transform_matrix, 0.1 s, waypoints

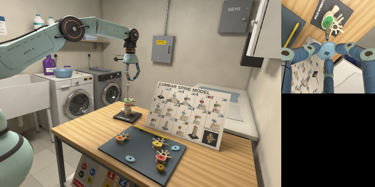R 612 -266 1124, 2 -5 -100, 100 -4 2, 29, tips 0 -24 146, 19 12 145, -18 11 145. Base. Camera -236 -671 1314, 89 35 -30, 38 -92 6
matrix: 0.037 0.999 0.017 0.612 0.998 -0.036 -0.047 -0.266 -0.047 0.019 -0.999 1.124; gripper: 0.029; thumb: 0.000 -0.024 0.146; index: 0.019 0.012 0.145; middle: -0.018 0.011 0.145
base: 0.000 0.000 0.000

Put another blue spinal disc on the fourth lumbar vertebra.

matrix: 0.034 0.998 0.060 0.605 0.986 -0.024 -0.165 -0.252 -0.163 0.064 -0.984 1.114; gripper: 0.014; thumb: 0.000 -0.015 0.143; index: 0.013 0.004 0.142; middle: -0.012 0.007 0.142
base: -0.001 0.000 0.000
